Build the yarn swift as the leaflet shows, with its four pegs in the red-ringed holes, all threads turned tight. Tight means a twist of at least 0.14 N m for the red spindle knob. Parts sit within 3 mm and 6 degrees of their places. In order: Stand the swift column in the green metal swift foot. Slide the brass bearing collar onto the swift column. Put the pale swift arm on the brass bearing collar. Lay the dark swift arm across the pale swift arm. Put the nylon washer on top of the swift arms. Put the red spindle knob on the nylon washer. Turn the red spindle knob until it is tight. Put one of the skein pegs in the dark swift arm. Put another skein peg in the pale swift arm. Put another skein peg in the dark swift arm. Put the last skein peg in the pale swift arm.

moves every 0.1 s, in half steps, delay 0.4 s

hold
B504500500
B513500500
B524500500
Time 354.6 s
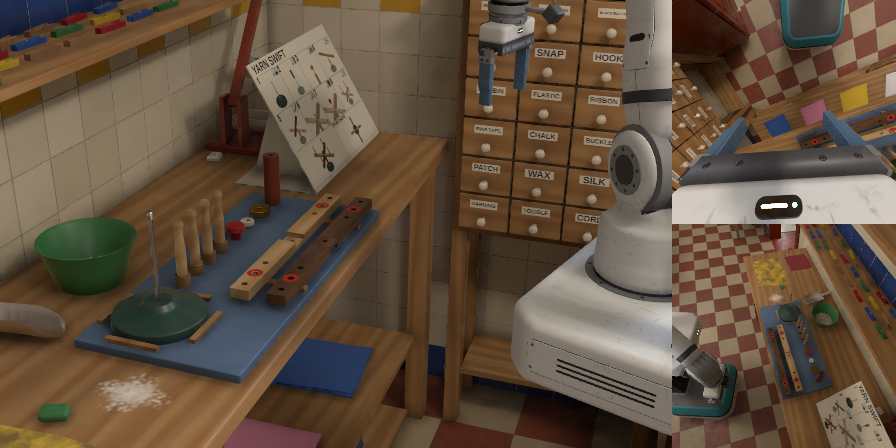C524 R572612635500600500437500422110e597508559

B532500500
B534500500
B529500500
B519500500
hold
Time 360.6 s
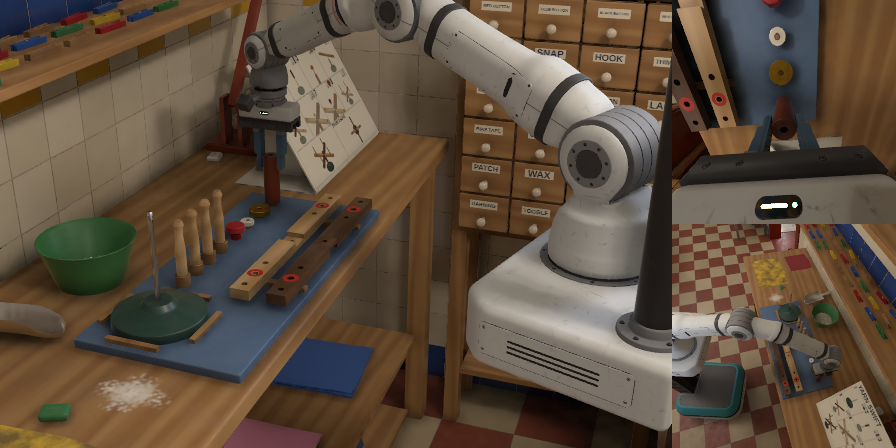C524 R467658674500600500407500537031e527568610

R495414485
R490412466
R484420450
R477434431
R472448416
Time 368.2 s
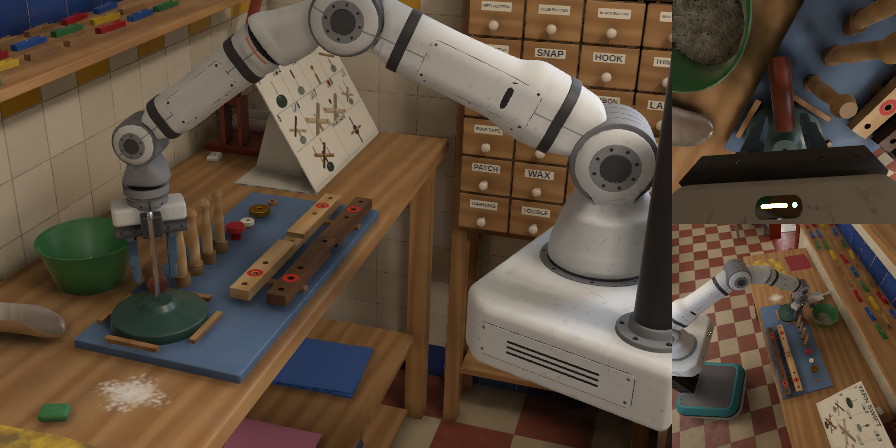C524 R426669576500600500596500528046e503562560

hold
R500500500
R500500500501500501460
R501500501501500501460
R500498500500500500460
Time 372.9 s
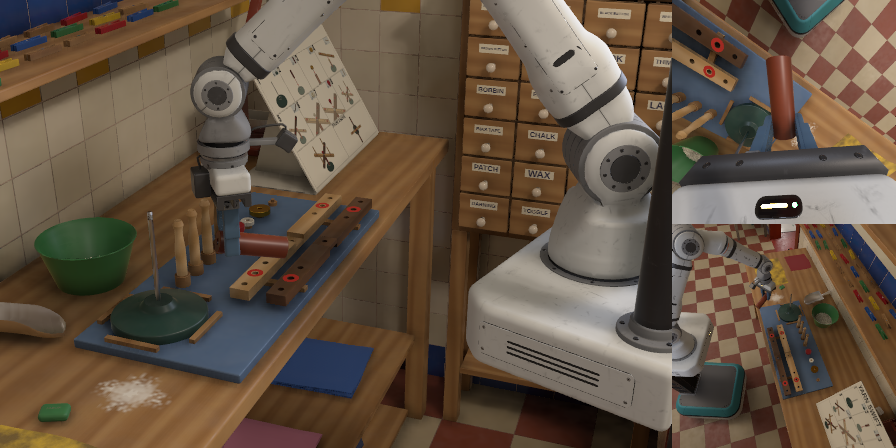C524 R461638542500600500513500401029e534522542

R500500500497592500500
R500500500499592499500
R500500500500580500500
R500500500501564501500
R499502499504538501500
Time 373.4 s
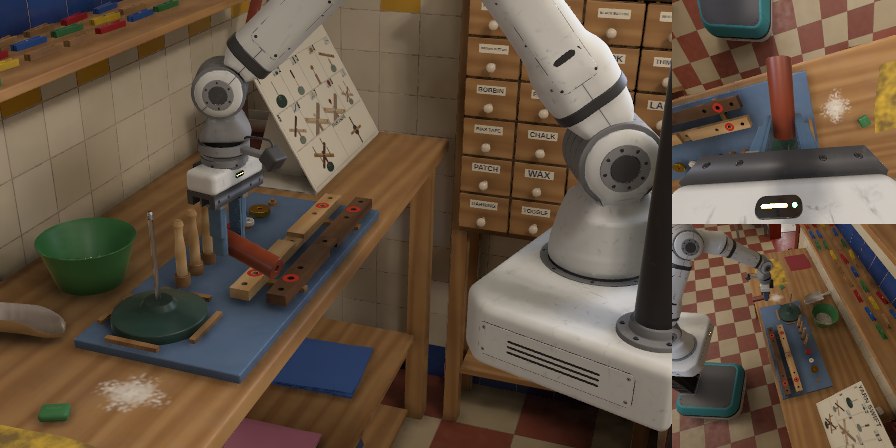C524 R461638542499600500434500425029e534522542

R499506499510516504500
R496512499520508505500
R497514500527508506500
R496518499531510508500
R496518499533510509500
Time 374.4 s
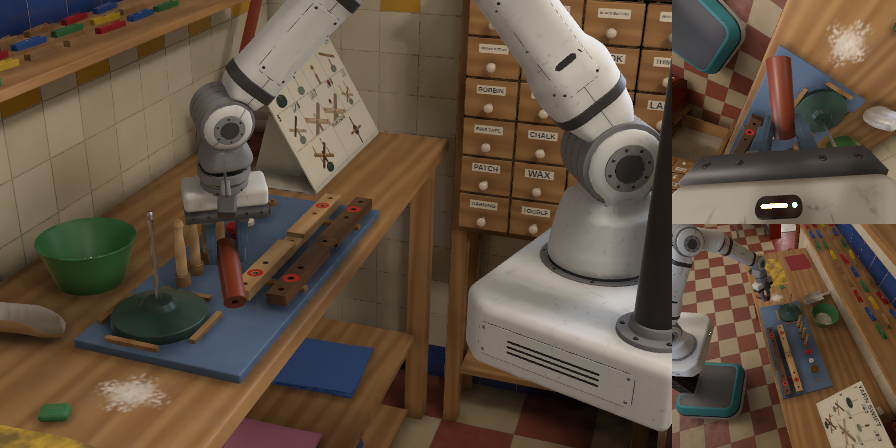C524 R460643542494596528402500479029e531525533

R496514499534510505500
R499514499534510505500
R499514499535510503500
R499514499535510503500
R498514496534510502500
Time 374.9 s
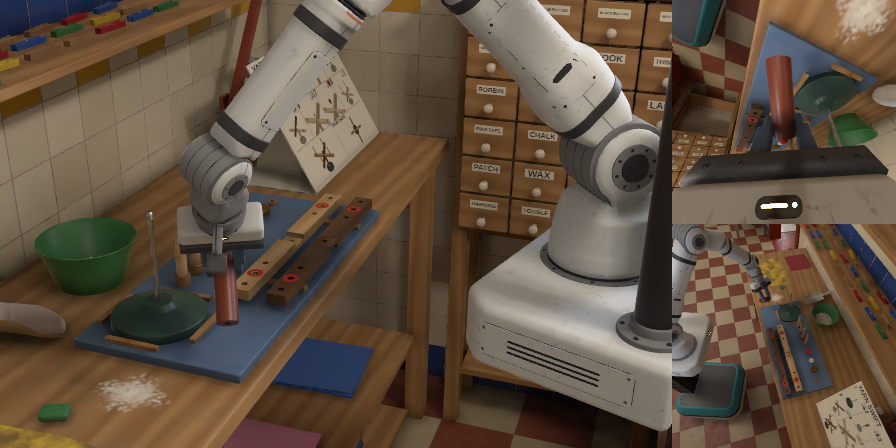C524 R458647541494582557401500489029e523534523

R498514496535510500500
R500512497535512500500
R500512497534512499500
R500512497534510499500
R500512494532510498500
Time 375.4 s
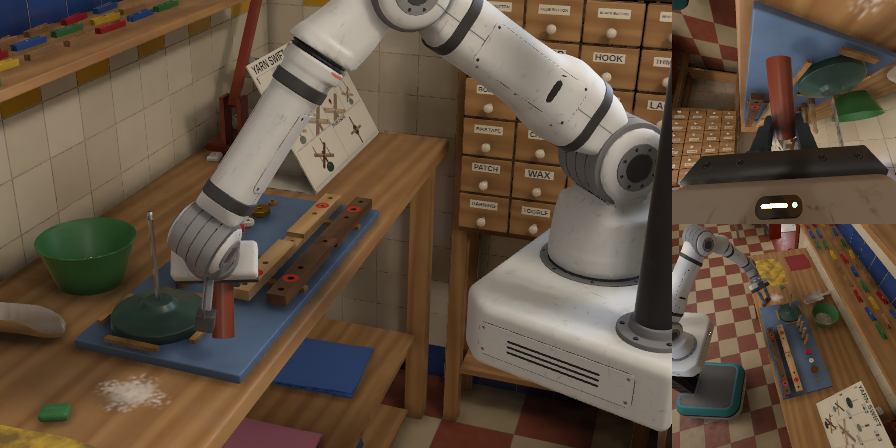C524 R458651541499560580400500499029e515547513

R500510494530510498500
R500510494524506498500
R500510497516504498500
R500506497507502498500
hold
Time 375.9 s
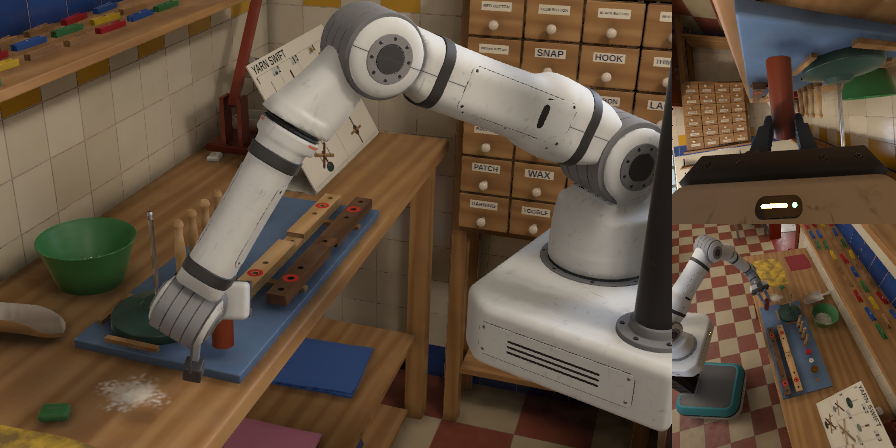C524 R458654540509533594400500509029e507565506

hold
hold
R500504500
R500508500
R500512500
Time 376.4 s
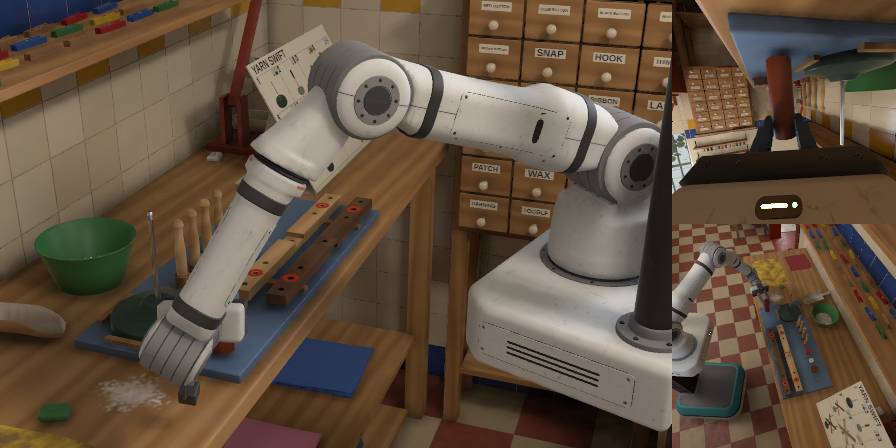C524 R457656539511524596401500512029e505570505

R500512500
hold
hold
R501502501500500500529
hold
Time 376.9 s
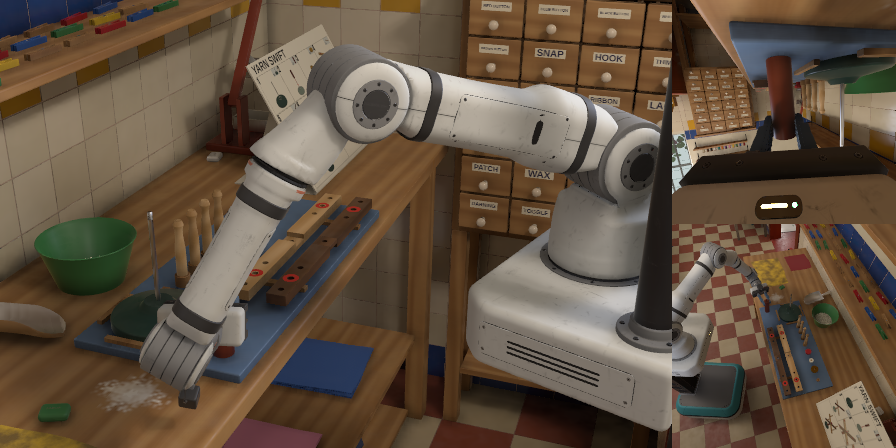C524 R457658539512524596401500512029e505572505

hold
hold
R500500500
hold
hold
hold
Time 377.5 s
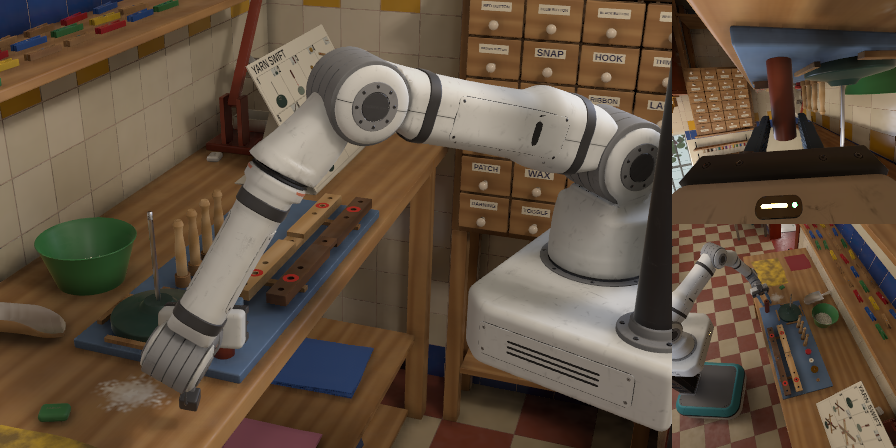C524 R457658539511524596401500512048e505572505

hold
R500500500494500500500
R500502500487500502500
R499502501477500504500
R499502501469500504500
R500502500465500502500
R501504499463500504500
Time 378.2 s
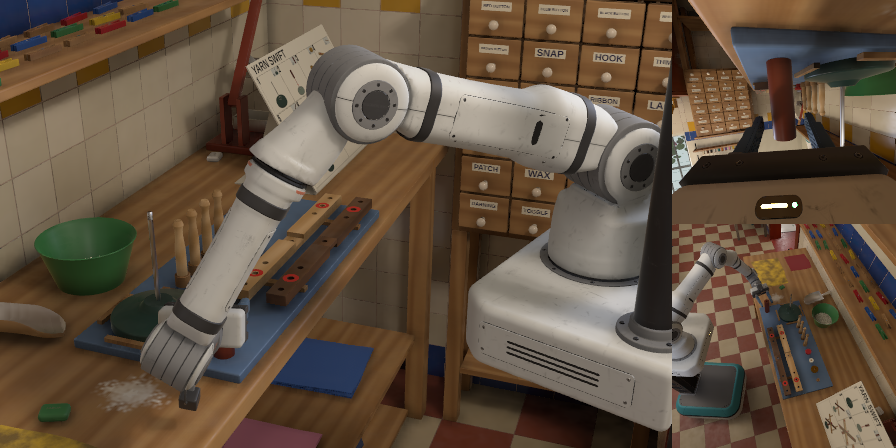C524 R457658539511528595401500512058e505570505

R499504499462500505500
R499502499462500505500
R500502497461500504500
R500502497462500503500
R500500500462500503500
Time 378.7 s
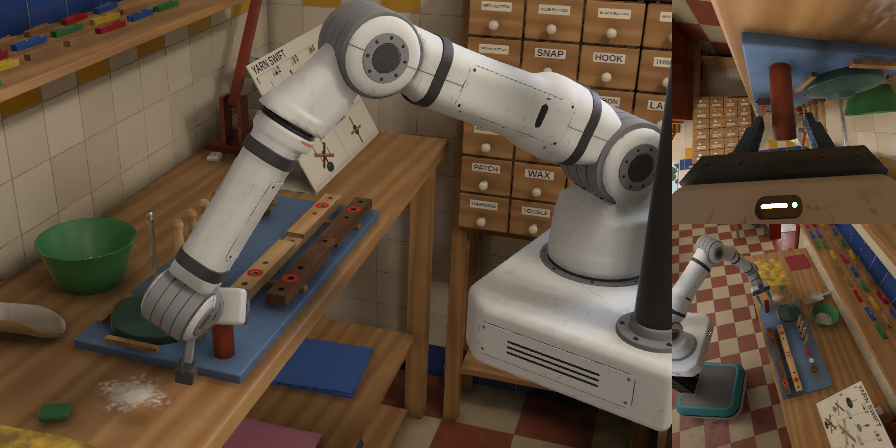C524 R457660539510556582401500512058e509557511

R500500497462500505500
R498500496462500505500
R500500494461500504500
R500500497462500503500
R500498497463500504500
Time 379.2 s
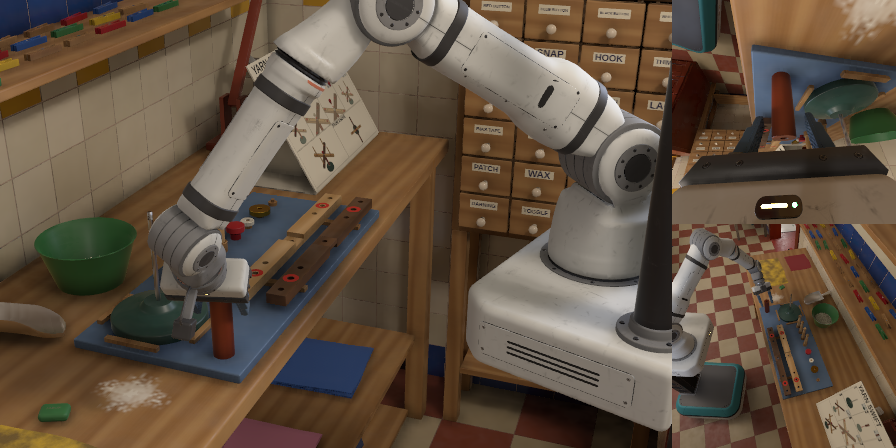C524 R457660538507581558401500511058e514545520

R500498494462500505500
R500498494462500505500
R500496497463498504500
R498496496466498504500
R498496496473500502500
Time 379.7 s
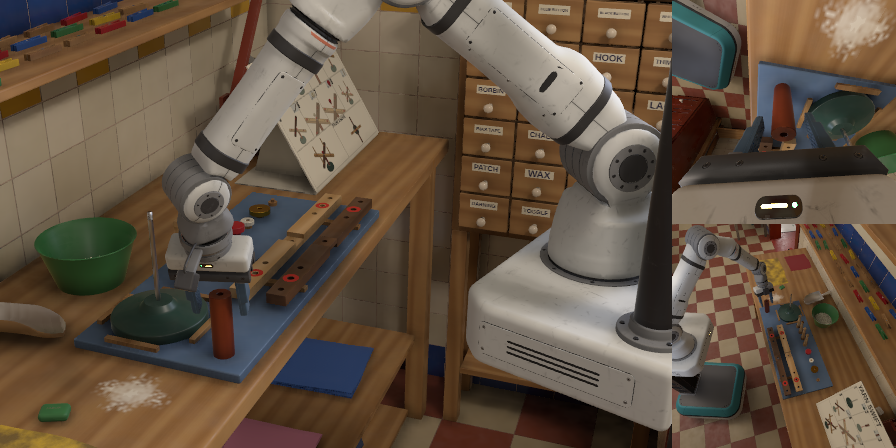C524 R457660537504595531401500511058e518538528

R500498497482500502500
hold
hold
hold
R501502501500500500484
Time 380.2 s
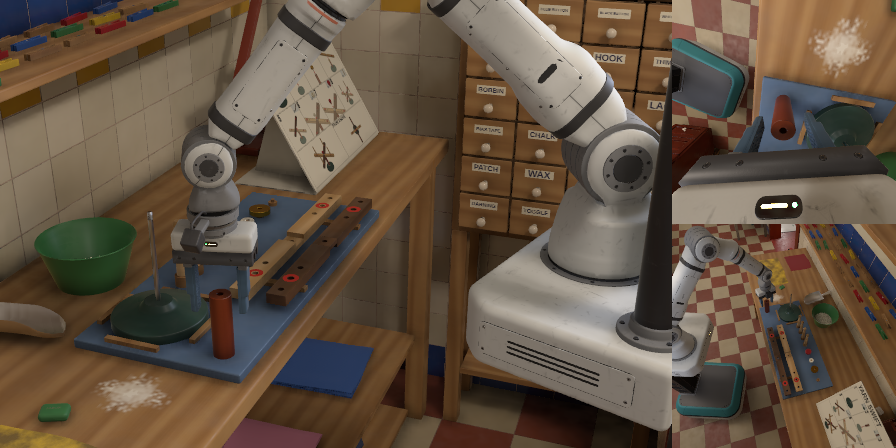C524 R457659536500600501401500510058e521534538

R503502503
R503502503
hold
hold
hold
hold
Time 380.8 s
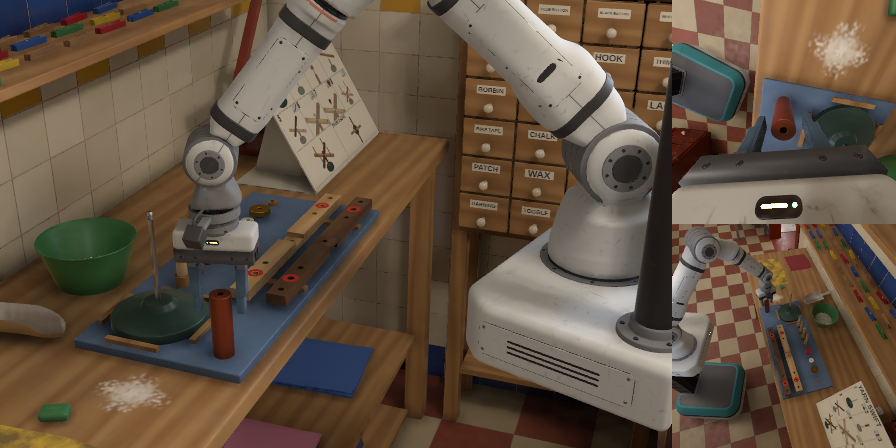C524 R457660536500600500401500510042e521533539

R500500500500500500460
R500500500500500500460
R500500500500500500460
R500498500500500500466
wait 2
R500490500
R500476500500502500500
